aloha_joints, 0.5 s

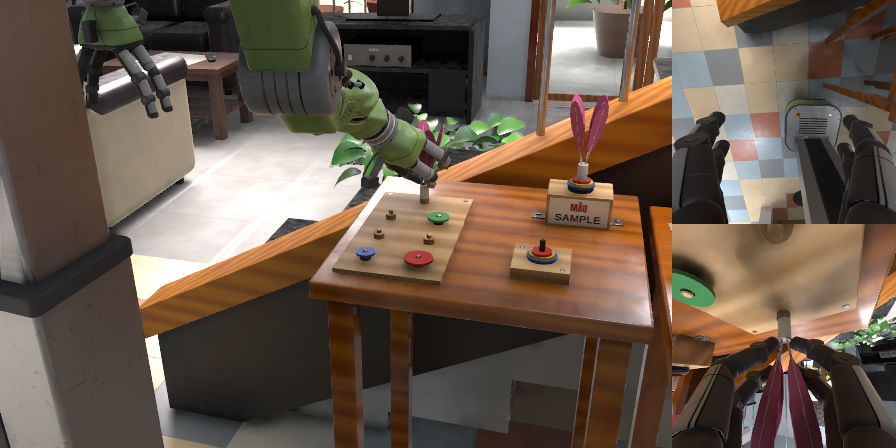R joints -12 4 13 59 126 47 137, 630 -188 65, 70 -29 -65, 38 92 0, 12, tips 19 -13 147, 18 15 147, -18 14 147, -18 -17 147. L joints 9 -35 63 84 59 -146 139, 387 247 215, 0 0 -100, 0 -100 0, 126, tips 18 74 147, 18 -74 147, -18 -74 147, -18 74 147. Torso joints 831. Base. Camera -485 -525 498, 83 38 -42, 40 -91 -4
[0.160, -0.614, 1.094, 1.471, 1.021, -2.548, 2.433, 1.00, 0.018, 0.074, 0.147, 0.018, -0.074, 0.147, -0.018, -0.074, 0.147, -0.018, 0.074, 0.147, -0.217, 0.065, 0.232, 1.028, 2.194, 0.819, 2.387, 0.09, 0.019, -0.013, 0.147, 0.018, 0.015, 0.147, -0.018, 0.014, 0.147, -0.018, -0.017, 0.147, 0.831, 0.000, 0.000, 0.000]

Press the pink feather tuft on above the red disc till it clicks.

[0.160, -0.615, 1.094, 1.472, 1.022, -2.548, 2.432, 1.00, 0.018, 0.074, 0.147, 0.018, -0.074, 0.147, -0.018, -0.074, 0.147, -0.018, 0.074, 0.147, -0.216, 0.016, 0.285, 1.089, 2.226, 0.877, 2.305, 0.06, 0.019, -0.011, 0.146, 0.018, 0.013, 0.146, -0.018, 0.006, 0.146, -0.018, -0.008, 0.147, 0.831, 0.000, 0.000, 0.000]
